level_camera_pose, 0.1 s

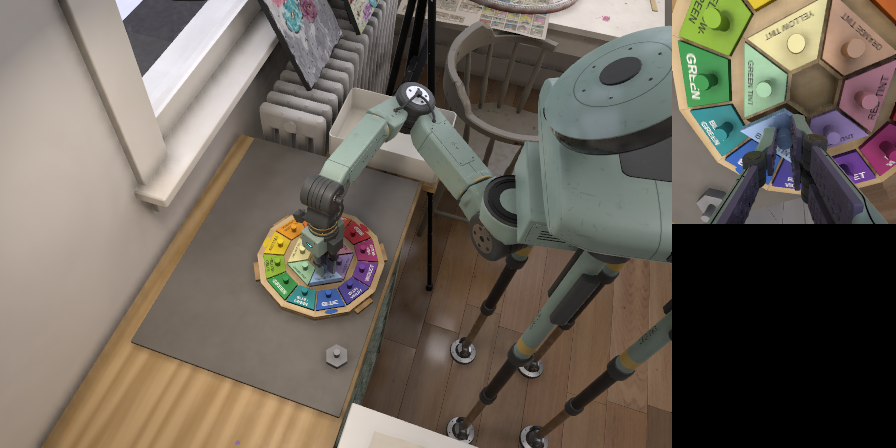R -10 1100 657, 2 100 -9, 69 6 72, 12. Base. Camera 1172, 1 82 58, 100 -2 0
R498775414502600491569506572012 B500500500

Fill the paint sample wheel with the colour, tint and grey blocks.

R498775414502600491569506572000
